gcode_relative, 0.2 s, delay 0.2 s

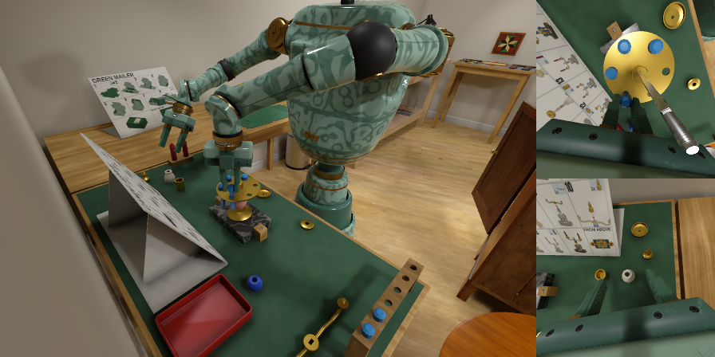R 504 -350 133, 57 15 -81, 25 -97 0, 68. L 514 27 162, 0 0 -100, -71 70 0, 20. Base. Camera 830 487 546, -59 -60 -54, -73 69 3

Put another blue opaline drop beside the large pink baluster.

T2 G91 G1 X-0.4 Y-0.2 Z-3.4 A0.0 B0.0 C0.0 S37.7
